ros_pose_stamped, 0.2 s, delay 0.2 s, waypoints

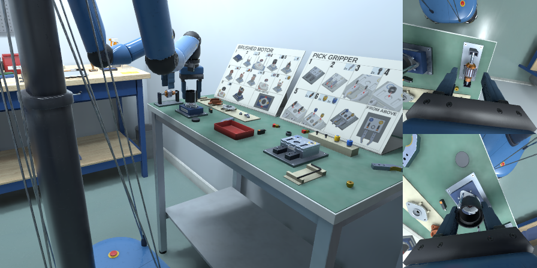R 455 30 79, 0 0 -100, -86 50 0, 53. L 468 215 94, 0 0 -100, 18 98 0, 56. Base. Camera -353 -926 380, 63 69 -36, 74 -67 1
right_pose: {position: {x: 0.4546, y: 0.0305, z: 0.0794}, orientation: {x: -0.499, y: 0.867, z: 0.001, w: 0.000}}
right_gripper: {position: 0.0526}
left_pose: {position: {x: 0.4680, y: 0.2155, z: 0.0942}, orientation: {x: 0.090, y: 0.996, z: 0.001, w: 0.001}}
left_gripper: {position: 0.0564}
base: {forward: 0.0000, left: 0.0000, turn_left: 0.000}

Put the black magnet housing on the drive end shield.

right_pose: {position: {x: 0.4539, y: 0.0309, z: 0.0721}, orientation: {x: -0.499, y: 0.867, z: 0.002, w: 0.009}}
right_gripper: {position: 0.0442}
left_pose: {position: {x: 0.4678, y: 0.2155, z: 0.0947}, orientation: {x: 0.090, y: 0.996, z: 0.001, w: 0.001}}
base: {forward: 0.0005, left: 0.0001, turn_left: 0.000}
